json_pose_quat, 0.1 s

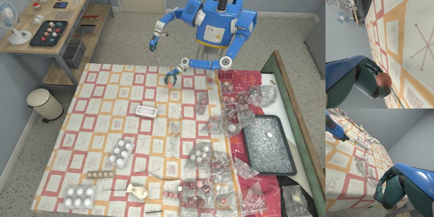R 326 -486 903, 17 -4 -98, 95 -24 17, 0, tips 18 39 105, 19 51 109, 7 45 63. L 575 -225 826, 80 15 -57, -19 98 0, 40, tips 16 -17 124, 21 -71 126, 4 -73 125. Base. Camera 1513 87 2072, -47 -19 -86, -37 93 -1
{"right": {"position": [0.326, -0.486, 0.903], "rotation": [0.068, 0.787, 0.611, 0.054], "gripper": 0.000, "thumb": [0.018, 0.039, 0.105], "index": [0.019, 0.051, 0.109], "middle": [0.007, 0.045, 0.063]}, "left": {"position": [0.575, -0.225, 0.826], "rotation": [0.459, -0.084, 0.883, 0.042], "gripper": 0.040, "thumb": [0.016, -0.017, 0.124], "index": [0.021, -0.071, 0.126], "middle": [0.004, -0.073, 0.125]}, "base": [0.000, 0.000, 0.000]}

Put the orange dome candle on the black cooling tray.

{"right": {"thumb": [0.020, 0.057, 0.094], "index": [0.023, 0.033, 0.094]}, "left": {"position": [0.573, -0.222, 0.846], "rotation": [0.459, -0.084, 0.883, 0.043], "gripper": 0.026, "thumb": [0.016, -0.030, 0.122], "index": [0.021, -0.063, 0.123], "middle": [0.004, -0.068, 0.124]}}
